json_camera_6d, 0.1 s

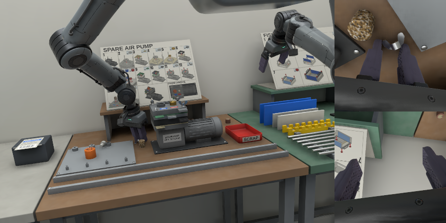R 439 -197 1166, 4 62 78, -89 38 -25, 94. L -112 116 1182, 22 88 41, -81 -7 58, 27. Base. Camera 1268, -9 -97 -24
{"right": {"position": [0.439, -0.197, 1.166], "rotation": [0.455, 0.686, -0.568, -0.889, 0.381, -0.252], "gripper": 0.094}, "left": {"position": [-0.112, 0.116, 1.182], "rotation": [-0.546, 0.463, -0.698, -0.808, -0.071, 0.585], "gripper": 0.027}, "base": [0.000, 0.000, 0.000]}

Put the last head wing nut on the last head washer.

{"right": {"position": [0.439, -0.197, 1.166], "rotation": [0.455, 0.686, -0.568, -0.889, 0.381, -0.252], "gripper": 0.094}, "left": {"position": [-0.112, 0.116, 1.182], "rotation": [-0.545, 0.463, -0.699, -0.809, -0.071, 0.584], "gripper": 0.000}, "base": [0.000, 0.000, 0.000]}
